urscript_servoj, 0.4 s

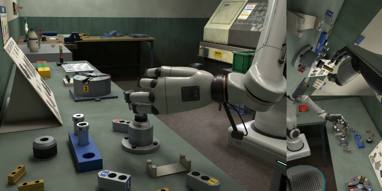R joints -23 6 138 -124 90 33, 517 -111 153, 0 -99 -16, 100 0 0, 47, tips 22 32 176, 34 101 178, 9 101 178, -14 57 94, -30 55 84. Torso joints 441. Camera 918 501 364, -52 -81 -27, -84 54 1
servoj([-0.4031, 0.1094, 2.4051, -2.1671, 1.5724, 0.5784])
rq_move(167)
set_thumb([0.022, 0.032, 0.176])
set_index([0.034, 0.101, 0.178])
set_middle([0.009, 0.101, 0.178])
set_ring([-0.014, 0.057, 0.094])
set_little([-0.030, 0.055, 0.084])
set_torso([0.441])

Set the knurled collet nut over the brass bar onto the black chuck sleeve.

servoj([-0.3746, 0.0374, 2.2253, -1.9831, 1.5269, 0.4831])
rq_move(115)
set_thumb([0.022, 0.018, 0.176])
set_index([0.034, 0.115, 0.178])
set_middle([0.009, 0.114, 0.178])
set_ring([-0.014, 0.058, 0.094])
